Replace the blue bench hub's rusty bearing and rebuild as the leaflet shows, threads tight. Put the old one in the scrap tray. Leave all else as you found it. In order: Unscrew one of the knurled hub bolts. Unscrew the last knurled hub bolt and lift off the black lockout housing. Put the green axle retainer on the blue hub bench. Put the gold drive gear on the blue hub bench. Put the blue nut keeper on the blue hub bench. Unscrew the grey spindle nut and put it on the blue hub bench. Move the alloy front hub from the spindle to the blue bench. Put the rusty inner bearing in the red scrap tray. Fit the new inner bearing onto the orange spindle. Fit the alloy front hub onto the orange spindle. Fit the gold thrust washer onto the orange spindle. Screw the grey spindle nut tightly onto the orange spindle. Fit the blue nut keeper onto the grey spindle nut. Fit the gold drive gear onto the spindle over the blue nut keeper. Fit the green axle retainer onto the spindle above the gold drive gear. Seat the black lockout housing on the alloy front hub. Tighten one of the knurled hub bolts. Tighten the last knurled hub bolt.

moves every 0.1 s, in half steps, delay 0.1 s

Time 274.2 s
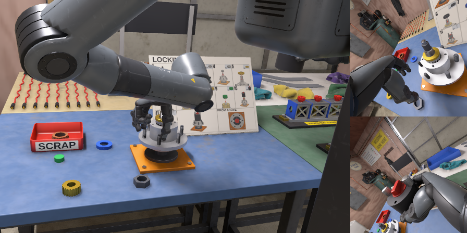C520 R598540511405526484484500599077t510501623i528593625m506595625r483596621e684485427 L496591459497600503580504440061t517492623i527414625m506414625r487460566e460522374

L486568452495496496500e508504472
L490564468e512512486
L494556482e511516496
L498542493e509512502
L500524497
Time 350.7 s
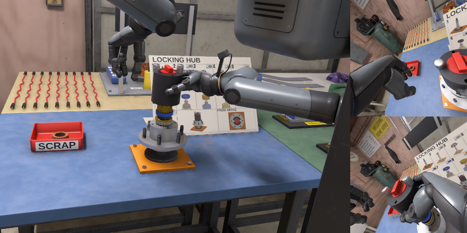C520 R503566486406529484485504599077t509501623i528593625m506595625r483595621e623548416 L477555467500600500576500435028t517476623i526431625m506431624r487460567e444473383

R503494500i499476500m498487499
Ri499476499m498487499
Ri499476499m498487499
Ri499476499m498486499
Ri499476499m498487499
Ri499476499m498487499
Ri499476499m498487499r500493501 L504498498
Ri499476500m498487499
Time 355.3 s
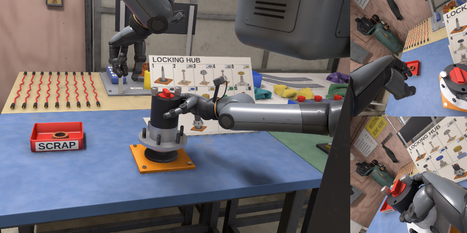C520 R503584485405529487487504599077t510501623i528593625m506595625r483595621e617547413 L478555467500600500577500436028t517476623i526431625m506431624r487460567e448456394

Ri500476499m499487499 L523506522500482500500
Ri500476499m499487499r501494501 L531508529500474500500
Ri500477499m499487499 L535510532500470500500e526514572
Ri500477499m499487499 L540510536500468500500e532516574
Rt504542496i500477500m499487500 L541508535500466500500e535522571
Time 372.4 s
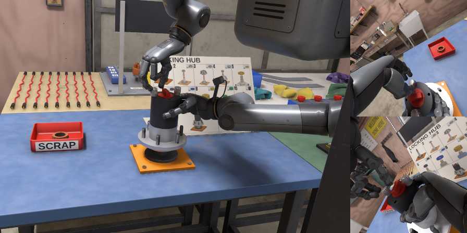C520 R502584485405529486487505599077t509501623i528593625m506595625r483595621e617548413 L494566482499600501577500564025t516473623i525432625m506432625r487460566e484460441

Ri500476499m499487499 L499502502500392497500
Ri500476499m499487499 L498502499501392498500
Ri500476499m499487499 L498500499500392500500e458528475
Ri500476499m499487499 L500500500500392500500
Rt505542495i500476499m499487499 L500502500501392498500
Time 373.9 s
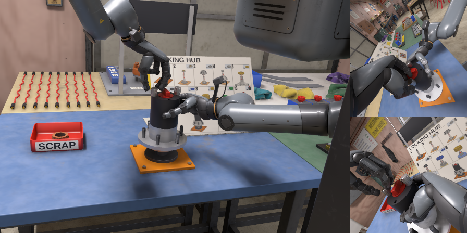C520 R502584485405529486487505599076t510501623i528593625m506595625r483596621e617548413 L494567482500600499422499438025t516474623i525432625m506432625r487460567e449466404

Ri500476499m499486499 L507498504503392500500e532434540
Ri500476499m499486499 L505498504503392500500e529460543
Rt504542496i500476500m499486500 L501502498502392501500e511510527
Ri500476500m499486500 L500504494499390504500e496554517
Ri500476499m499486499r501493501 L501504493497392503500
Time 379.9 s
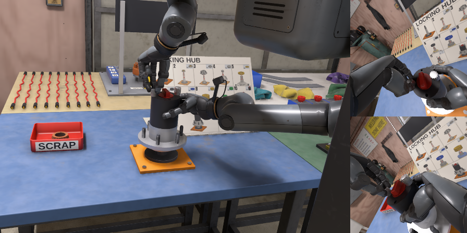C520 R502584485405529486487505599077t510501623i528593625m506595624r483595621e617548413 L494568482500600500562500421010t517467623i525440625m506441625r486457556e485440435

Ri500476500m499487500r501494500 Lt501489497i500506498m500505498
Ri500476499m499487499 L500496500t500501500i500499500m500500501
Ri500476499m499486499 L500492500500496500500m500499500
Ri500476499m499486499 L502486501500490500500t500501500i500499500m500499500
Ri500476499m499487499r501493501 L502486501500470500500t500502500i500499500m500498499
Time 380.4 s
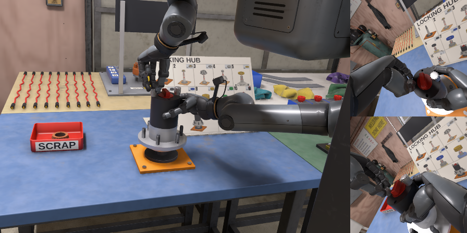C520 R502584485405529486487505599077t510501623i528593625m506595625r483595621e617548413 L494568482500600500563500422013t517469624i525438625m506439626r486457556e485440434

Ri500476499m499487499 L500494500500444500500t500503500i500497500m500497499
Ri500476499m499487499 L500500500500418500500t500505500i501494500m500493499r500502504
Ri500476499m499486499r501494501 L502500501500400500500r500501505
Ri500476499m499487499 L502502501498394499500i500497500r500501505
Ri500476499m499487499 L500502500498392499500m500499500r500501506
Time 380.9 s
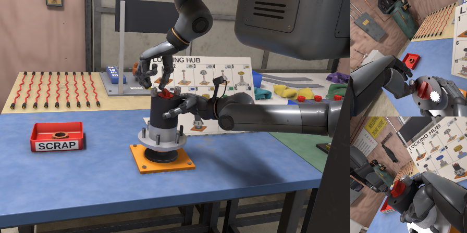C520 R502584485405529486487505599077t510501623i528593625m506595625r483595621e617548413 L494566482500600501596501472023t517473623i525433625m506433624r487459559e487445438

Ri500476499m499487499 L499502502500392500500r500501505
Ri500476499m499487499 L500502503501392498500r500501504e498552514
Ri500476499m499487499 L500502500500392497500
Ri500476499m499487499 L500502500500392497500r500500501
Ri500476499m499487499 L497502500498392499500
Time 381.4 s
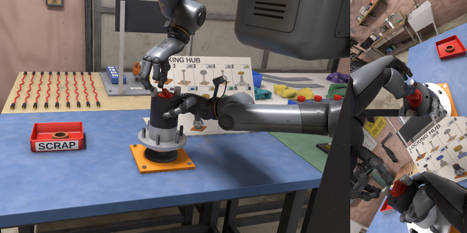C520 R502584485405529486487505599077t510501623i528593625m506595625r483596621e617548413 L494566482500600501565500576025t516474623i525432625m506432624r487460566e485459442

Ri500476499m499487499 L497502500500392500500
Ri500476499m499487499 L500502500501392498500
Ri500476500m499487500 L498502499501392498500
Ri500476500m499487500 L498504499501392498500
Ri500476499m499487499e503500500 L498504499501392498500e444508455
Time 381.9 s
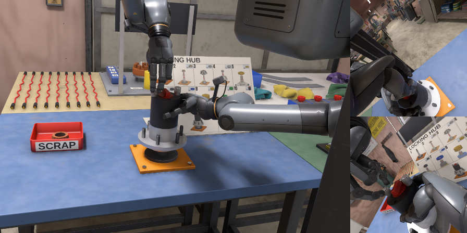C520 R502584485405529486487505599077t510501623i528593625m506595625r483596621e617548413 L494566482499600500467500594025t517474623i525432625m506432624r487459566e475472437

Ri500476499m499486499 L500502500501392498500
Ri500475499m499486499r501495500 L500502500501392498500
Ri500476499m499487499 L501502498501392498500
Ri500476499m499487499 L501502498501390498500
Ri500476499m499487499r501494500 L503500500501390498500e451474422
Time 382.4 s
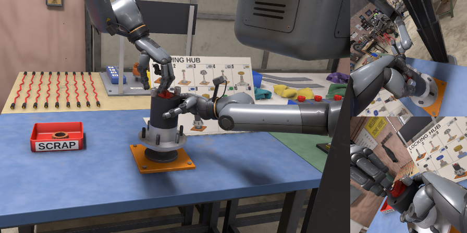C520 R502584485405529486487505599077t510501623i528593625m506595625r483596621e617548413 L494567482500600500402500519025t517474623i525432625m506432624r487459566e459472422

Ri500476499m499486499 L503500500503392500500
Ri500476499m499486499 L503500500503392500500
Ri500476500m499487500r501493501 L504502498503392500500
Ri500476500m499487500 L506500500503400500500
Ri500476499m499486499 L507500501502412501500
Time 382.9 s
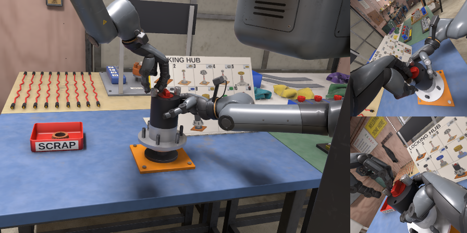C520 R502584485405529486487505599077t510501623i528593625m506595625r483596621e617547413 L494568482501600499433500425025t517474623i525432625m506432624r487459566e450465404

Ri500475499m499486499r501494501 L504500501502440501500
Rt504541495i500475499m499486499 L503500500503474503500
Ri500475499m499486499
Ri500476499m499486499
Ri500476499m499486499 L500498500500502500500
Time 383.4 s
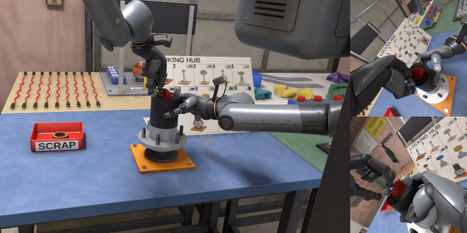C520 R502584485405529486487505599076t510501623i528593625m506595625r483596621e616547413 L494568481500600500465500406025t517474623i525432625m506432624r487459566e451458405

Ri500475500m499486500
Ri500476500m499486500 Lt500497500i500505499m500503500
Ri500476500m499486500 L502500501t500495500i499506499m500505500
Ri500475499m499486499 L502500501500502500500i499506500
Ri500475499m499486499 L502500501500504500500t500496500i500504500m500505500
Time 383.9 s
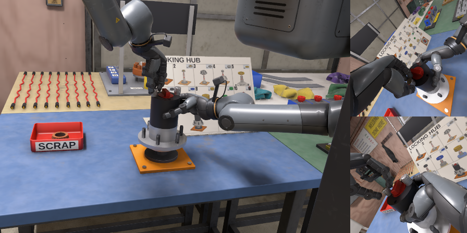C520 R502584485405529486487505599077t510501623i528593625m506595625r483596621e616547413 L494568481500600500464500407018t517471623i525437624m506436624r487459566e451458405

Ri500475499m499486499 L500500500500504500500t500496500i500504500m500505500
Ri500475499m499486499 L500502500500506500500t500496500i500500499m500505500
Ri500475499m499486499 L499502502500516500500t501493498i500504499m500503499
Ri500475499m499486499 L500500500499542502500t502479492i499511496m500509495r500500498
Ri500475499m499486499 L500502500499568502500t504466484i498519493m500515491r500500497
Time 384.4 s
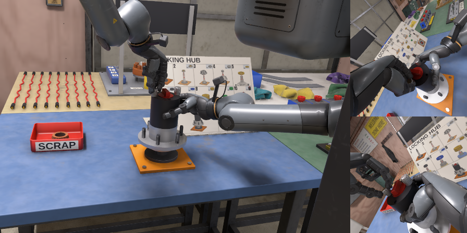C520 R502584485405529486487505599076t510501623i528593625m506595625r483596621e616547413 L494568482500600500453500412012t517468624i525438624m506440625r487459566e450460404

Ri500475499m499486499 L499502502500590500500t504465483i498520492m500517491
Ri500476499m499486499 L499500502500604500500t505465482i498520492m500517491r500500497
Ri500475499m499486499 L499500502500608500500r500500497
Ri500475499m499486499 L500500503499610502500t505466483
Ri500476500m499487500 L502500501499610502500t504468484r500500497
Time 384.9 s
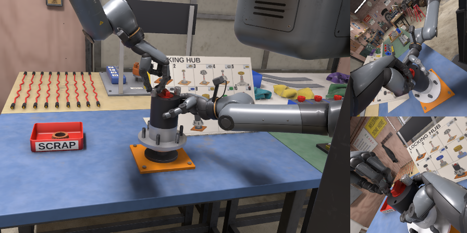C520 R502584485405529486487505599076t510501623i528593625m506595625r483596621e616547413 L494568482500600501401500483009t518465623i525439625m506440624r487459562e451470409

Ri500476500m499487500 L503500500499610502500t503469485i498520492m500516492e556514583
Ri500476500m499487500r501495500 L503500500499610502500t502471487i498519493m500515493r500499497
Ri500476499m499486499 L503500500500610503500t501472487i499518493m500514493
Ri500475499m499486499 L503500500500610503500t500473488m500513494r500499498
Ri500476499m499486499r501494500 L501500498499602504500t499474488i499517493m500511494r500499498
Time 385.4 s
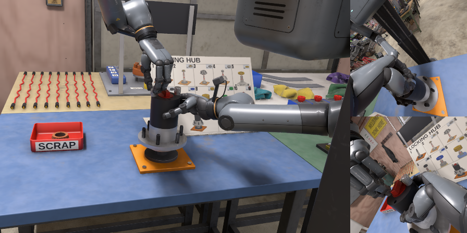C520 R502584485405529486487505599077t510501623i528593625m506595625r483596621e617548413 L494568482501600501436500577009t520466623i525439625m506442624r487459558e466475430

Ri500476499m499487499 L500500497497576503500t497475489i499517494m500510495
Ri500476499m499487499 L500500497499550502500t495475489i499516494m500509495r500499499
R500496500500500500500i500476499m499487499r501494501 L498500499500496500500t493476490m500507496
Ri500476500m499487500
Rt505542496i500476500m499487500 Lt491476490i499517494
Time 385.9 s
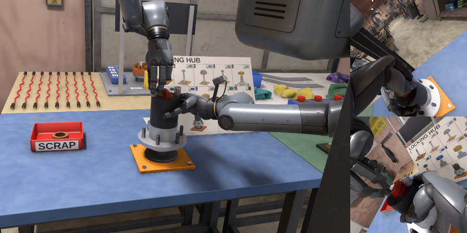C520 R502584485405529487488506599076t509501623i528592625m506595625r483595621e616547413 L494568483501600500470500595008t523465623i525438625m506443624r486457556e475475437

R501498498i500476500m499487500
Ri500476499m499487499
Ri500476499m499486499 Lt492474488i499518493m500509495
Rt506542496i500476499m499486499 L500500497502510501500t493467484i498522491m500513493
Ri500476499m499487499 L500500497500520503500t493466483
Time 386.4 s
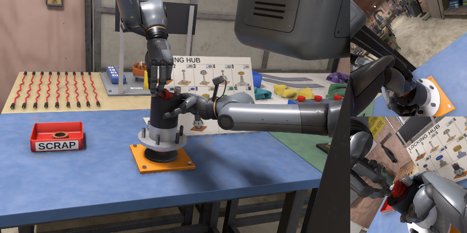C520 R502584485405529487488506599076t509501623i528592625m506595625r483596621e616547412 L494568483501600500470500595008t522465623i525438625m506443624r486457556e474475436

Ri500476499m499487499 L500500497500526503500m500513492
Ri500476499m499487499 L500500497500528503500t493466482
Rt506542496i500476500m499487500r501494500 L500500497500524503500
Ri500476500m499487500 L500500497500516503500
Ri500476500m499487500 L500500497502512501500t493466483i498523490m500513493
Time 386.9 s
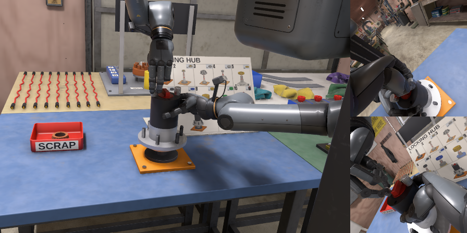C520 R502584485405529487488505599077t509501623i528592625m506595625r483595621e616547412 L494568483500600500490500599008t521465623i525438625m506443624r486457556e477474438

Ri500476499m499487499 L498500496500512500500
Rt506542496i500476499m499487499 L498500496499512502500
Ri500476499m499487499 L500500497500512503500
Ri500476500m499487500 L500500497502512501500t492467482
R501496498500500500500i500476500m499487500r501493501 L500500497500498500500
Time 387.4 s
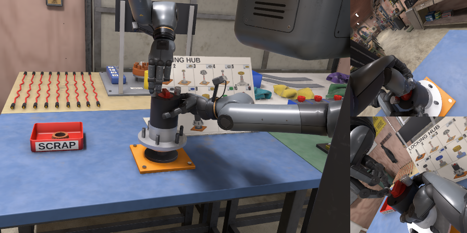C520 R502584485405529487489505599077t509501623i528592625m506595624r483595621e616547412 L494568483500600500498500600008t520465623i525438625m506443624r486457556e478473439

Rt506542496i500476500m499487500
Ri500476499m499487499r501494501
Ri500476499m499487499
Rt507542496i500476499m499487499
Ri500476499m499487499 Lt496474489i499517493m500509495
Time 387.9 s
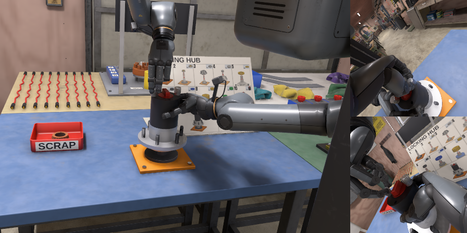C520 R502584485405529488490505599077t509501623i528592625m506595625r483595621e615547410 L494568483500600499496501600008t517466623i525438625m506443624r486457556e478474439

Ri500476499m499487499 L500498497t498491497i500506498m500503498
Ri500477500m499487500 L500496497t500501500i500499500m500499500
Ri500476500m499487500 L500488497t500501500i500499500m500498500
Ri500476499m499487499 L501482498t500501500i500499500m500497500
Ri500476499m499487499 L506478500500498500500t500501500i500498500m500498500
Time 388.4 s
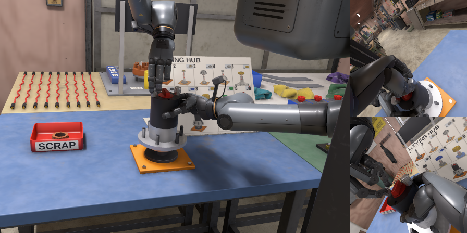C520 R502584485405529488489505599077t509501623i528593625m506595625r483596621e615547411 L494567483500600499496501600013t517468623i525436625m506441624r486457556e478473439

Ri500476499m499487499r501494500 L514482502500492500500t500505500i500495500m500494500r500501502
Ri500476499m499487499 L528488508502482501500t500507501m500492501r500501505
Ri500476499m499487499 L539494512502474501500r500503507
Ri500476499m499487499 L547496513500468500500m500495501r500502507
Ri500476499m499487499 L549498513501468498500t499502500m500498500r500501505
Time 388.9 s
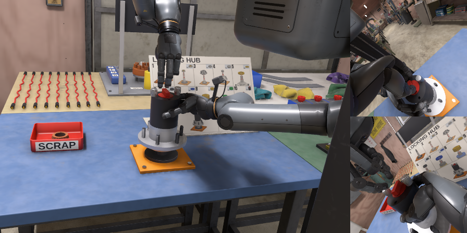C520 R502584485405529488489506599076t509501623i528592625m506595625r483595621e616547411 L501563485499600500481500598025t517474624i525432625m506433625r487459562e478472439

Rt508542496i500476499m499487499 L545498509501472498500r500500503
Ri500476499m499487499 L536498507500476500500r500500502
Ri500476500m499487500 L525498505500482500500
Ri500476500m499487500 L513498503502486501500
Ri500476500m499487500 L507500501501474498500
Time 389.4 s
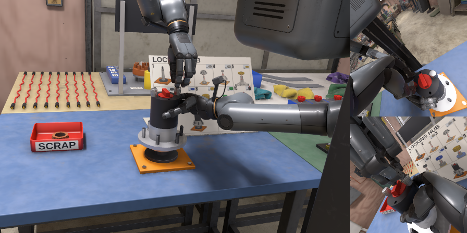C520 R502584485405529488489506599077t509501623i528592625m506595625r483595621e616547411 L510563487499600500460500592027t517475624i525431625m506432624r487460566e480475440

Ri499476499m499487499 L503500500501452498500
Ri499476499m499486499 L498502496500426500500
Ri499476499m499487499e504500501 L498502496501404498500e433488449
Ri499476499m499487499 L500502497501394498500
Ri499476499m499487499 L500502497501394498500
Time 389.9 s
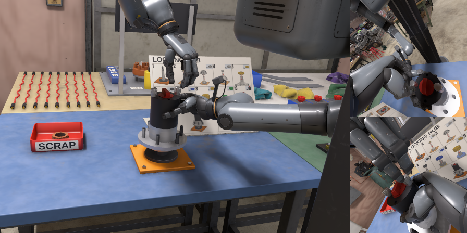C520 R502584485405529488489505599076t509501623i528592625m506595625r483595621e616547411 L511564488499600500412499548027t517475624i525431625m506432624r487460566e470474433

Ri499476499m499487499 L501502496501394498500
Ri499476499m498487499 L503500497501392498500
Rt508542496i499476499m498487499 L503502497503392500500
Ri499476499m498487499 L503502497503394500500
Ri499476500m498487500 L504500498501394498500
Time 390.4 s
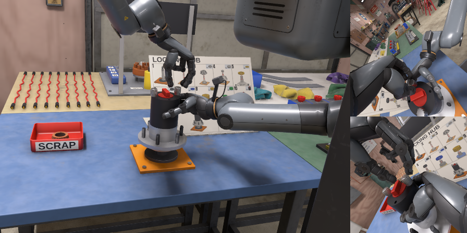C520 R502584485405529488489505599076t509501623i528592625m506595625r483595621e616547411 L511564487499600500409499459027t517475624i525431625m506432624r487460566e455467416

Ri499476500m498487500 L506500500500394497500
Ri499476499m498487499 L506500500501394498500e567412554
Ri499476499m498486499 L503500503502392501500e567438554
Ri499476499m498486499 L497502500500392503500e542488540
Ri499476499m498487499 L495506493499392504500e514532530
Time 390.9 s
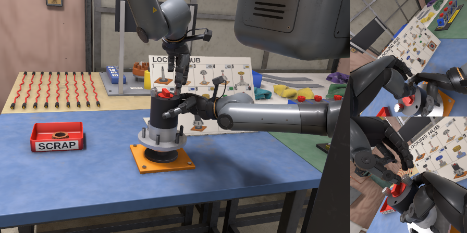C520 R502584485405529488489505599077t509501623i528592625m506595625r483595621e616547411 L512564488502600500497500400027t517475624i525431625m506432624r487460566e466448423

Ri499476499m498487499 L496506492497392503500e514546536
Ri499476499m498487499r500493501 L498506493499394502500e534540547
Rt509542496i499476500m498487500 L503504497500394503500
Ri499476500m498487500 L507502498497398503500e551538548
Ri499476500m498487500r500494501 L507502498497416503500
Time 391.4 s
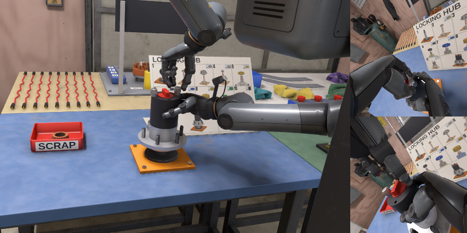C520 R502584485405529488489505599077t509501623i528593625m506595625r483595621e616547411 L511566488501600500583499445027t517475624i525431625m506432624r487460566e473458433

Ri499476499m498487499 L504502498499440502500
Ri499476499m498487499 L501506498500468500500
Ri499476499m498487499r500495500 L500508497
Ri499476499m498487499 L501504498
Ri499476499m498487499 L501502498
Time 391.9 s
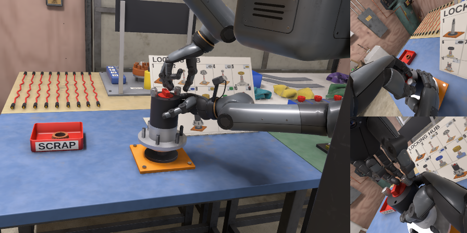C520 R502584485405529488489505599077t510501623i528593625m506595625r483595621e616547411 L511567487500600500598500480027t517475624i525431625m506432624r487460566e478464439

Ri499476499m498487499r500494500
Ri499476499m498487499
Ri499476499m498487499 Lt500497500i500504500m500502501
Ri499476499m498487499r500493501 L498502499t500495500i499506500m500504501
Ri499476500m498487500 L497506500502502501500t500495500i499506499m500504500
Ri499476500m498487500 L497504500502508501500t500496500i499506500m500506500
Ri499476500m498487500r500494501 L500502500500516500500t500496500m500504500
